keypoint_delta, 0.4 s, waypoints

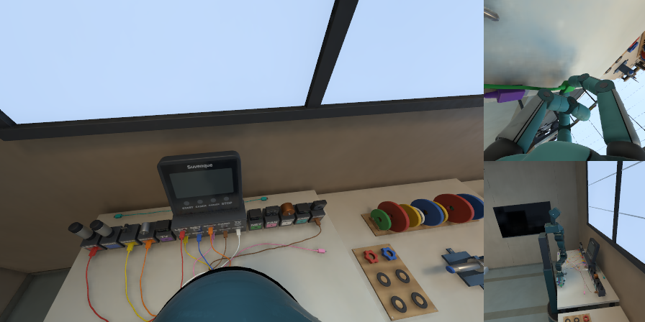R 248 776 -41, 64 76 11, 75 -65 13, 25, tips 0 30 106, 14 8 150, -14 8 150. Base. Head -8 45. Camera 805, 0 71 70, 100 0 0

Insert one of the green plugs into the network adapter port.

R479464519501490537475510544t500500500i480488487m520488487 B500500500
